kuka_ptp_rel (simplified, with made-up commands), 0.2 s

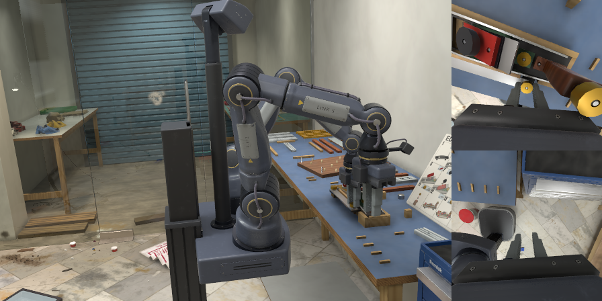R joints 12 -8 -11 107 -21 74 -27, 302 -400 1089, 0 0 -100, 16 -99 0, 23. L joints -33 42 -13 100 -13 47 45, 446 49 926, 0 0 -100, 23 -97 0, 24. Torso joints 531. Base. Camera -147 -1337 1499, 10 97 -24, 99 -12 -6

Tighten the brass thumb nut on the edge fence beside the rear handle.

L: PTP_REL {A1 3.95, A2 -0.52, A3 5.58, A4 0.04, A5 -4.80, A6 0.95, A7 -18.21}
L: GRIP(19.9)
